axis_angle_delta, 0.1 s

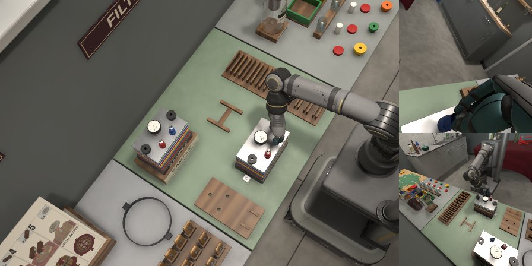R 376 178 952, 0 0 -100, -51 86 0, 4, tips 11 31 105, 19 48 106, 3 47 106. Base. Camera 220 682 2215, 28 -28 -92, -83 -56 -8

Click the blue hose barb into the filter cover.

position: 0.0 0.1 -0.1; gripper: 0.5; thumb: 0.0 -0.1 0.0; index: 0.0 0.1 0.0; middle: -0.1 0.0 0.1
base: 0.0 0.0 0.0
